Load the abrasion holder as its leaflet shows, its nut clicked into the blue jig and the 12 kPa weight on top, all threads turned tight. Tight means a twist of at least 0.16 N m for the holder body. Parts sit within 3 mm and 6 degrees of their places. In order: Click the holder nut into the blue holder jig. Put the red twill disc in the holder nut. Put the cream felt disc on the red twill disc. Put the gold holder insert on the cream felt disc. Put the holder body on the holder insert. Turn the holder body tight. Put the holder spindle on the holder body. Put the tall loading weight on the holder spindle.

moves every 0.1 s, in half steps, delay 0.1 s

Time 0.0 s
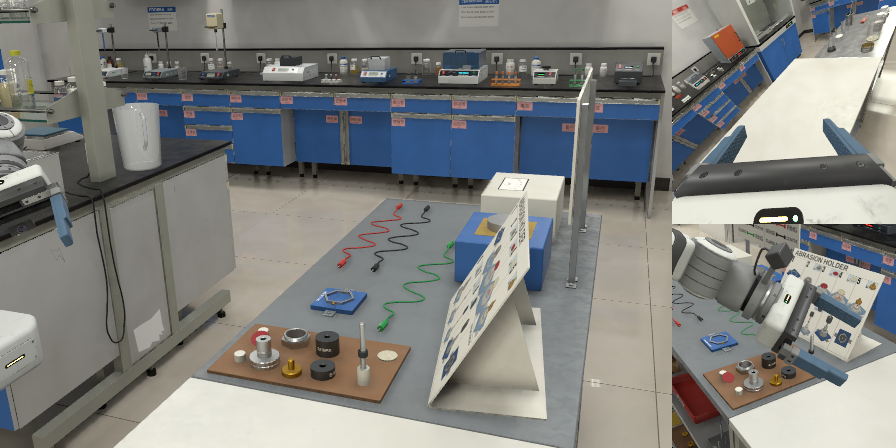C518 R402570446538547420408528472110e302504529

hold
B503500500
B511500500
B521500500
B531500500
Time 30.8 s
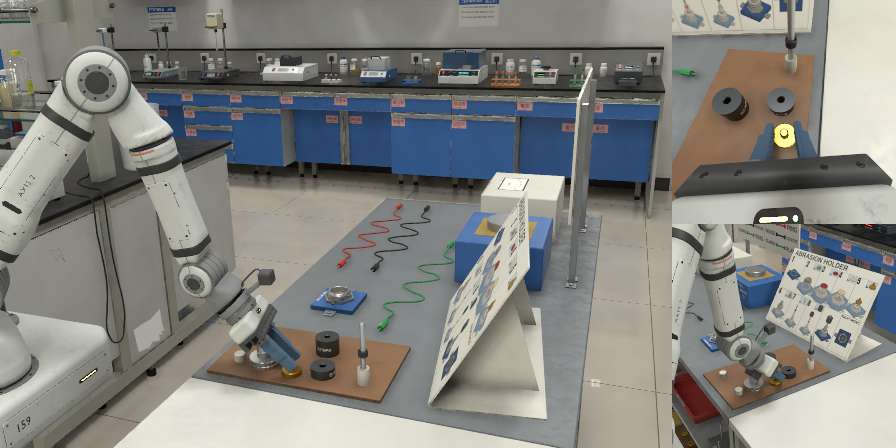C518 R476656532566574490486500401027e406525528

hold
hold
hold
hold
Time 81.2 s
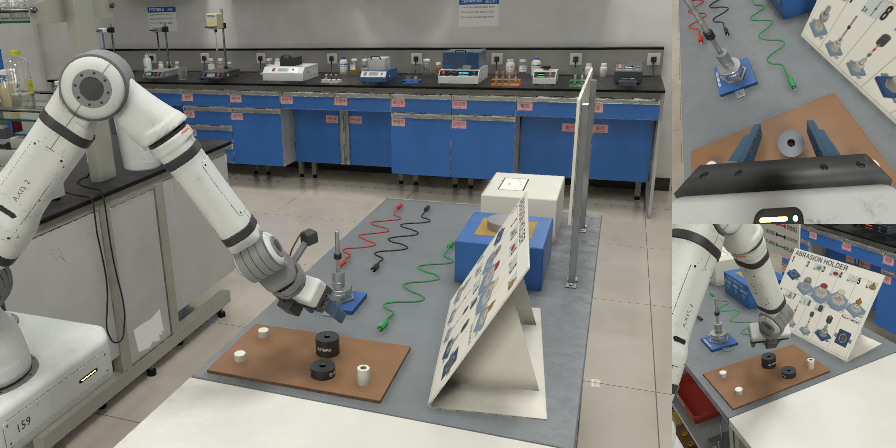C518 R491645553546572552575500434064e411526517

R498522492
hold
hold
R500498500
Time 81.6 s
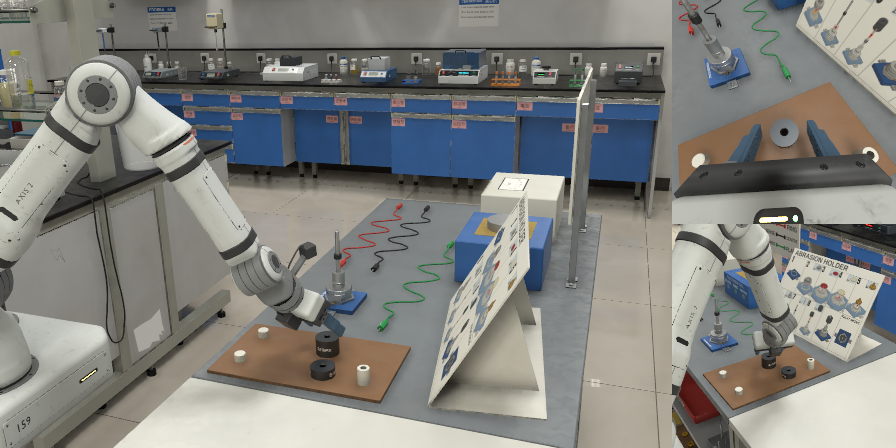C518 R491648552547572551574499433064e412528516

R500502500
R502518502
R504534506
R506544508
R504540506
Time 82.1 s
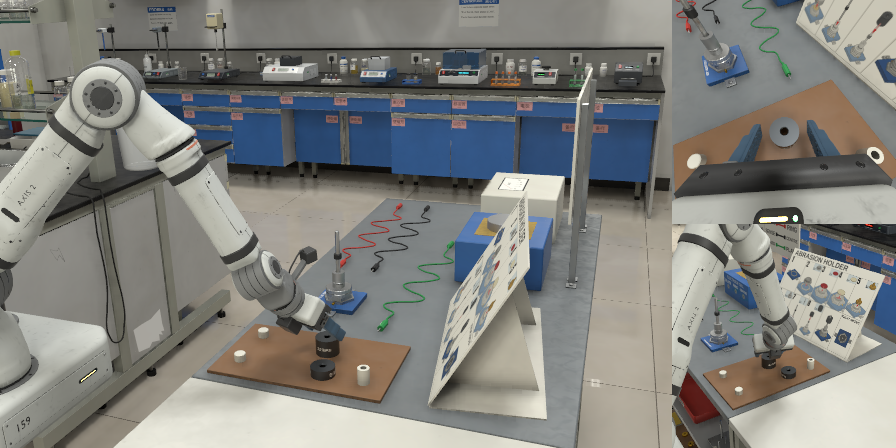C518 R491653553546572551574500433064e416531517

R502530502
R500520500
R500510500
hold
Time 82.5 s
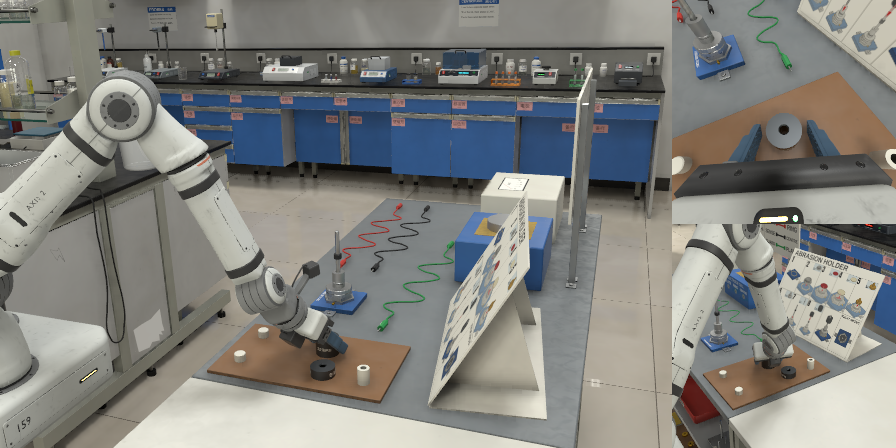C518 R491658553547572551574499433064e419534518

hold
R500500500500500502473
hold
hold
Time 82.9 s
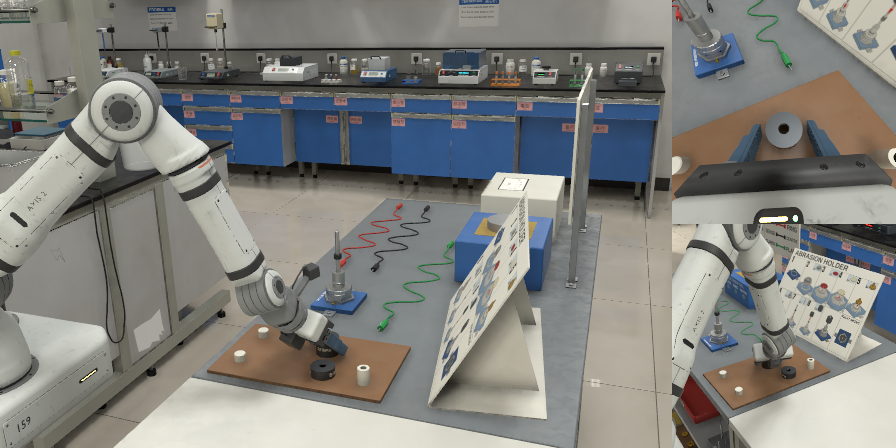C518 R491659553546572551574500433064e419535518

hold
hold
hold
hold
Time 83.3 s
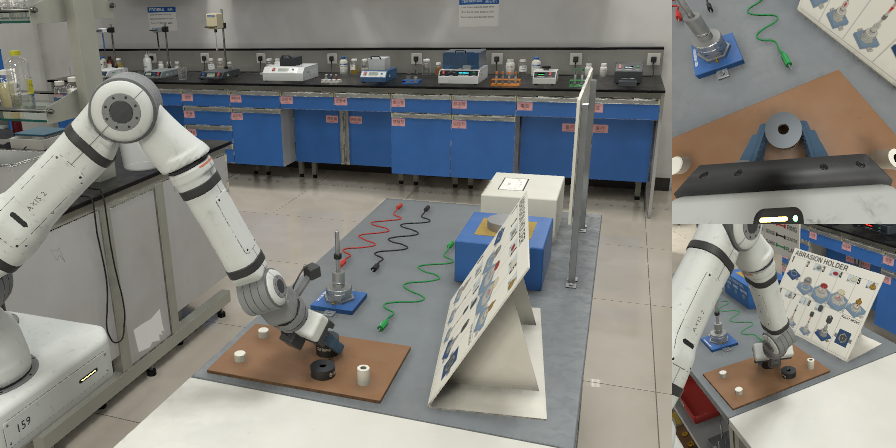C518 R492659553546573551574500433045e419535518

R498500500500500500491
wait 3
R500500500
hold
hold
R500482500
R500462506500498498500
R504434528500494498500
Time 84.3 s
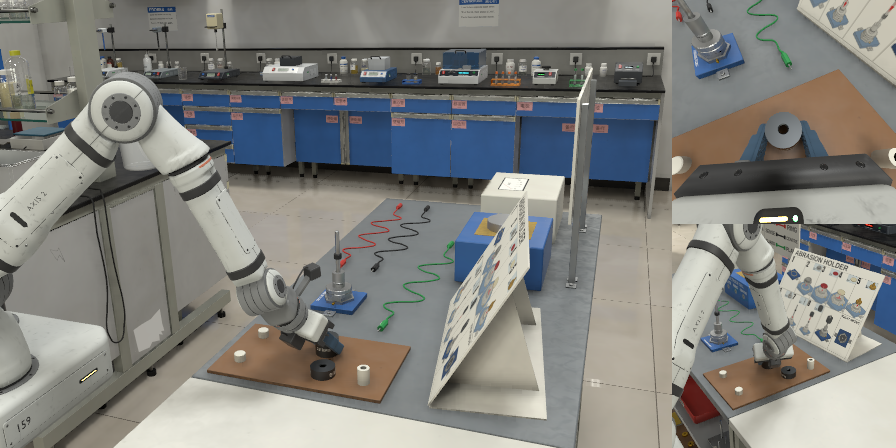C518 R491658553546573551574501433045e419534518

R509416553500490498500
R514410573500486500500
R513412581500482500500
R513414585500480500500
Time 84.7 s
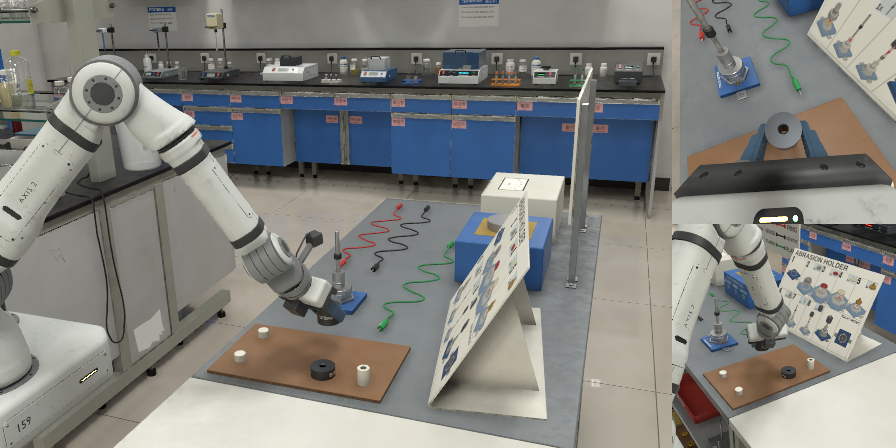C518 R493641565541573555580500439045e409526522

R513414585502480500500
R513414585502480500500
R513414583502480500500
R511418583500480498500
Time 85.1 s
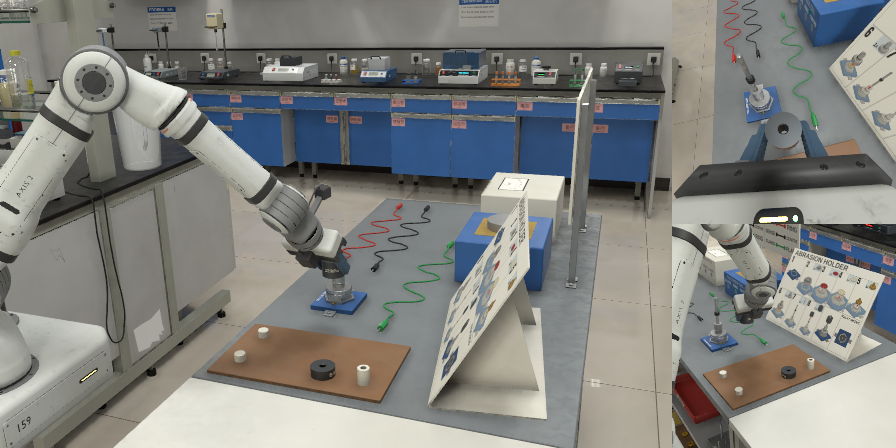C518 R496627580534573560587501450045e406524526

R511424579500484498500
R508448561
R506474536502496500500
R503492514
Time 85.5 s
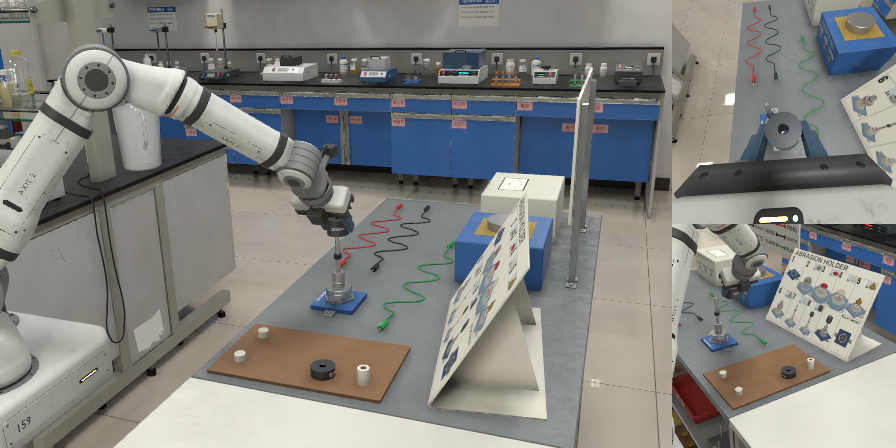C518 R498612597527573563592500460045e405525531

R502494504502500500500
R498496500
hold
R498498502
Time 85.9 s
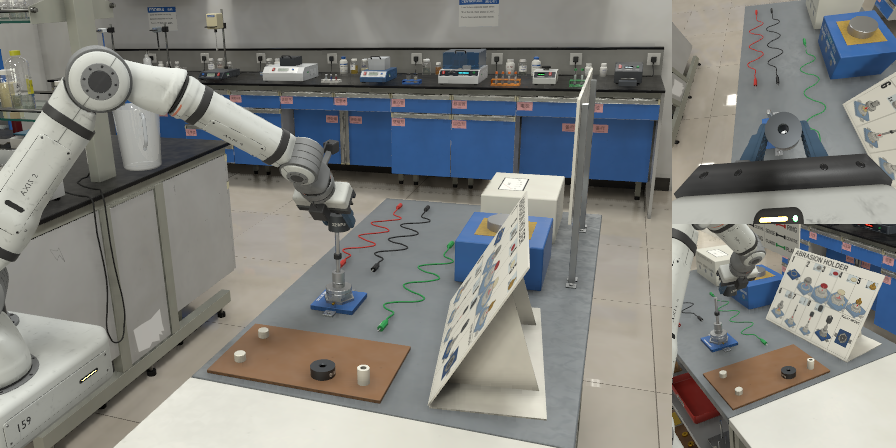C518 R498612598527573563592501460045e405525532

R499502524
R495506550
R494512562
R493512558
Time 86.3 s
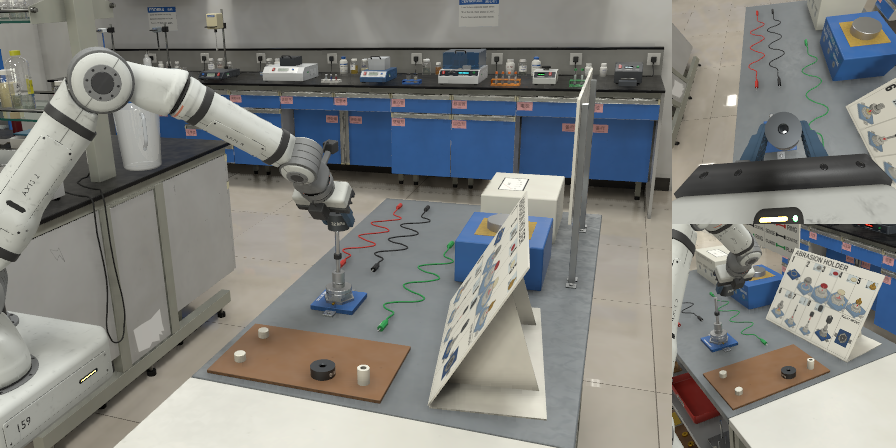C518 R498612603527573563592501460045e406526534

R495510542
R494510530
R497512514
R500512504
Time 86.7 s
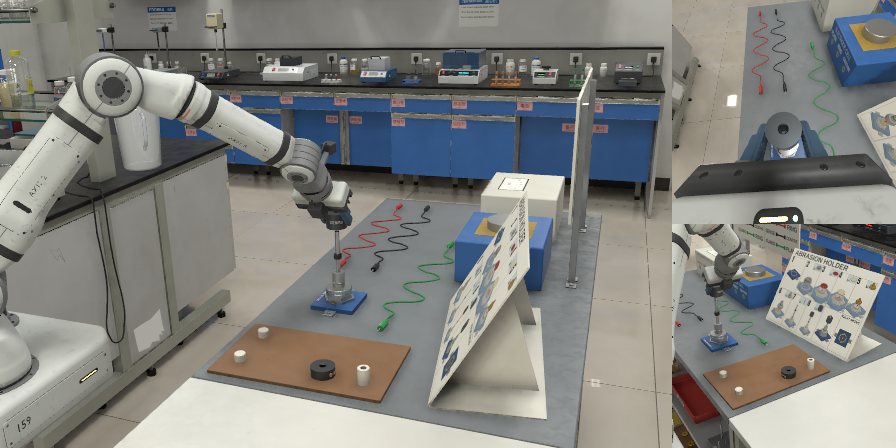C518 R497616612527573563592501460045e407529539

R500514500
R498516498
R498512500
hold
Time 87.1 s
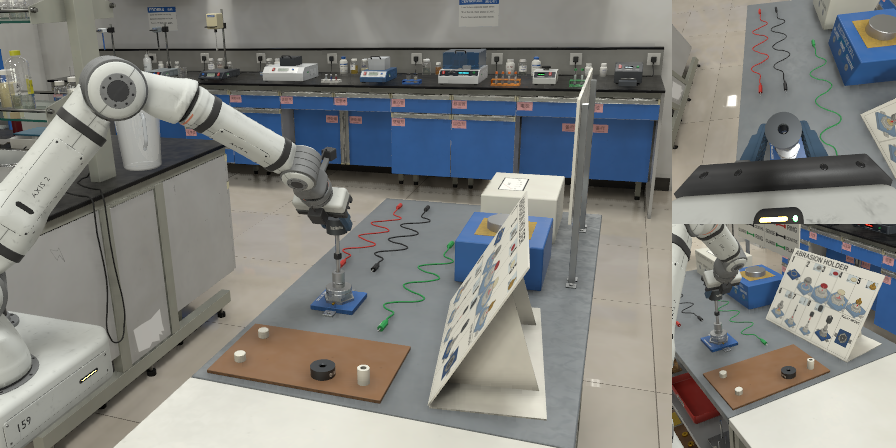C518 R497619613527573563592500460045e408530540

hold
R498496498
R498498498
R500510498
R500524500
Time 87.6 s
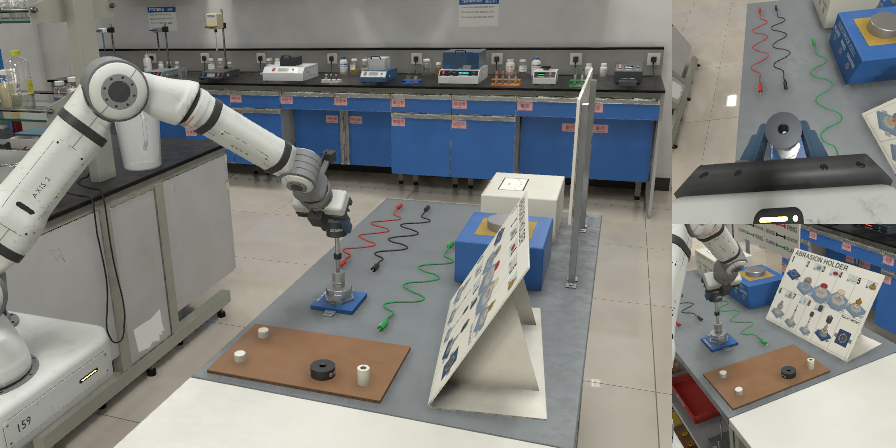C518 R497620613527573563592501460045e408530540

R500542500
R498548500
R498540500
R500526500500500500518
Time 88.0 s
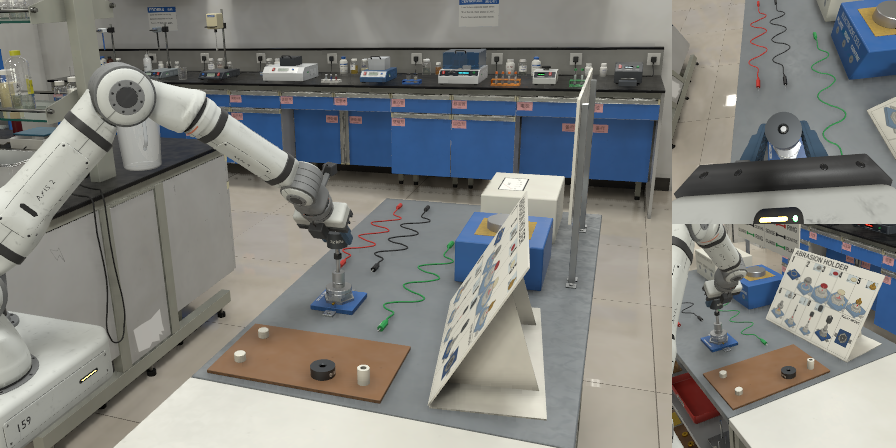C518 R497628613527573563592501460045e411533541

hold
R498504498
hold
hold
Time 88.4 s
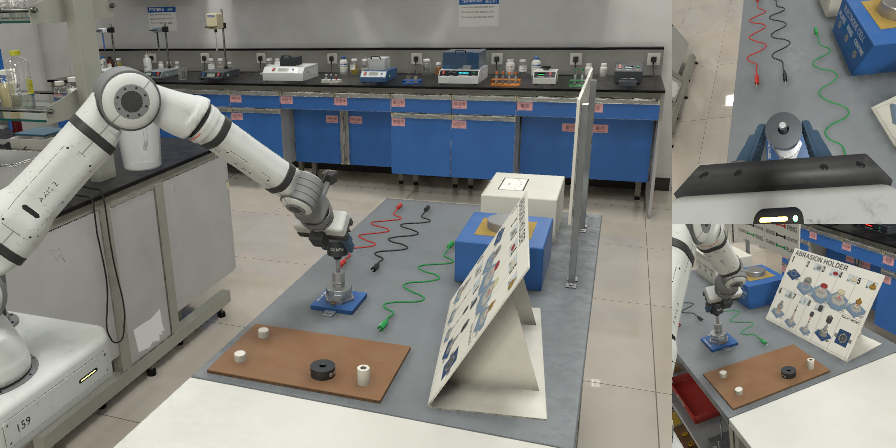C518 R497631613527573563592501460055e413535542

hold
hold
hold
R495496490
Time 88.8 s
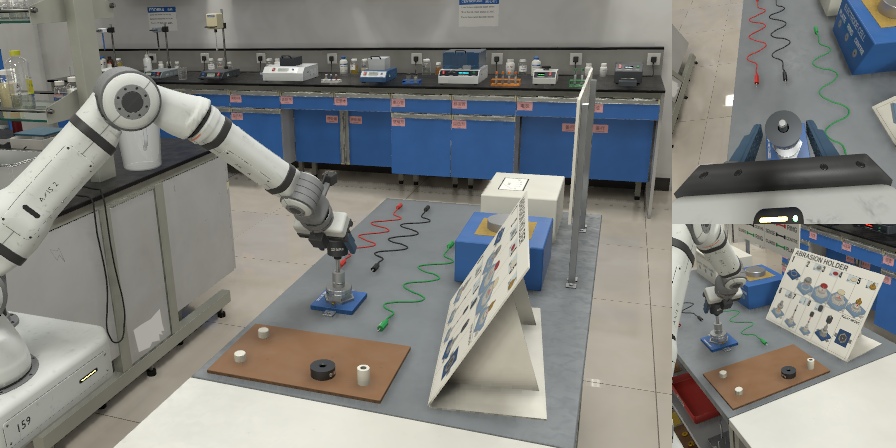C518 R497632613527573563592501460063e413535542

R489492477
R481484455
R474476438
R468466426
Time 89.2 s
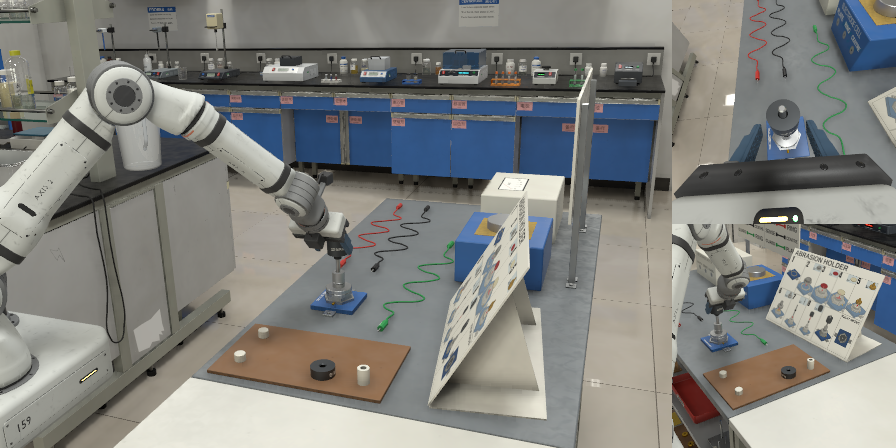C518 R494629606527573563592500460063e411532539

R466456426
R468452432
R472454438
R479464455
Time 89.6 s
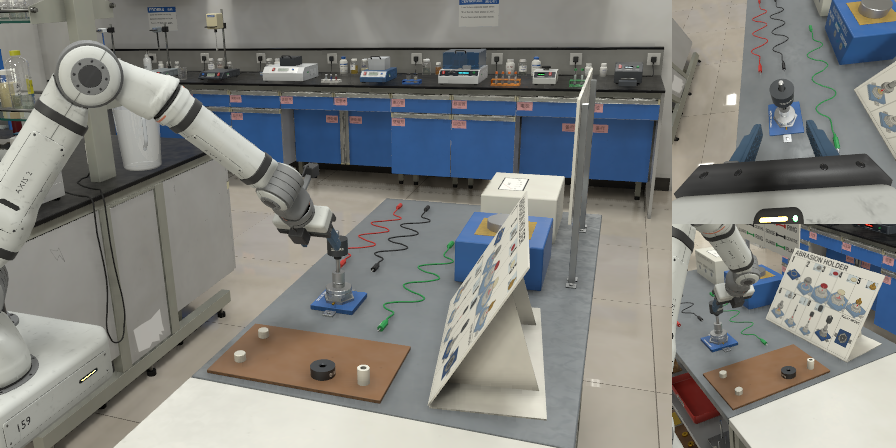C518 R488621592527572564592500460063e403523530

R488476471
R493490488
hold
hold
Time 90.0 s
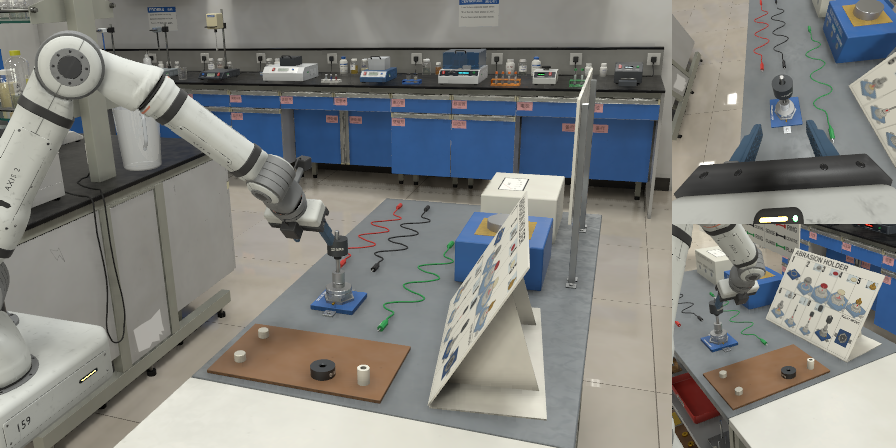C518 R485616586527572563592501460063e397519526

R502500500
hold
hold
hold
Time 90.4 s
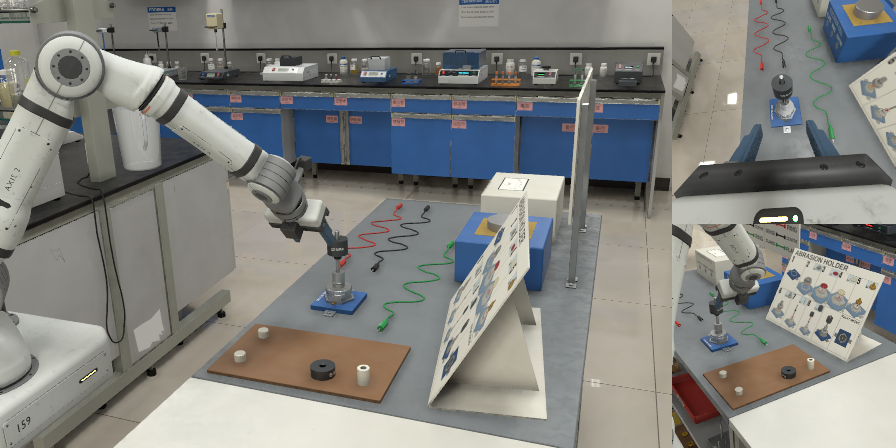C518 R485616586527573563592501460063e398519526

hold
hold
hold
hold
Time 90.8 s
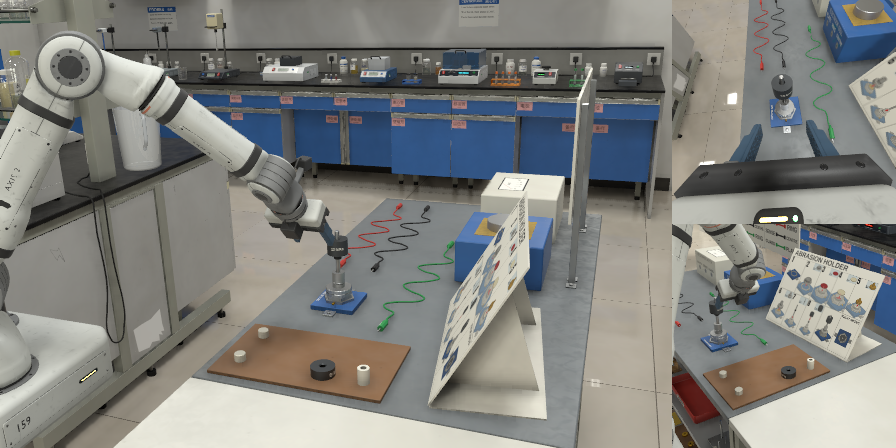C518 R485616586527573563592501460063e398519526

done
